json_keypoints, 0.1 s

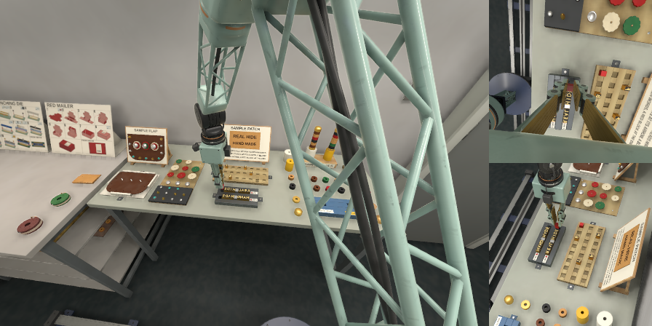R 593 394 77, 0 0 -100, 100 0 0, 16. Camera 64 219 660, 76 8 -65, 11 -99 0
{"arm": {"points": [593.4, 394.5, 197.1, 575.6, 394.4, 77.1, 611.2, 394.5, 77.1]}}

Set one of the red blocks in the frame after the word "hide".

{"arm": {"points": [593.3, 395.0, 189.6, 576.7, 394.9, 69.6, 610.1, 395.0, 69.6]}}
